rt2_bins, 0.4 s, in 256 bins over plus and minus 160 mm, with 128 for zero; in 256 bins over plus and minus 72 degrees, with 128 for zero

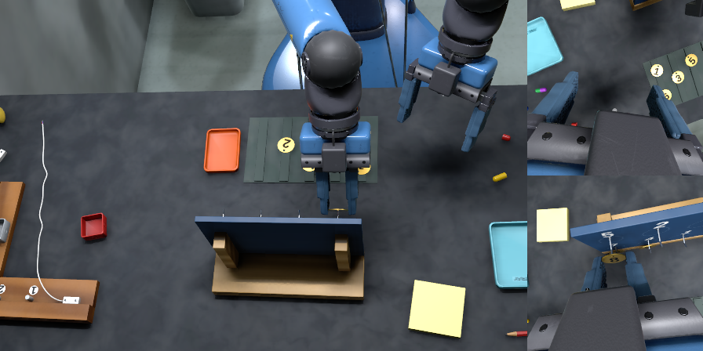R 747 -44 974, 57 -3 -82, -7 -100 -1, 29. L 643 106 999, 42 -23 -87, -56 -83 -5, 94. Camera 1127 -4 1883, -43 -15 -89, -1 99 -16

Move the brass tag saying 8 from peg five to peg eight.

0 116 96 133 128 128 128 198 128 128 128 128 128 128 0
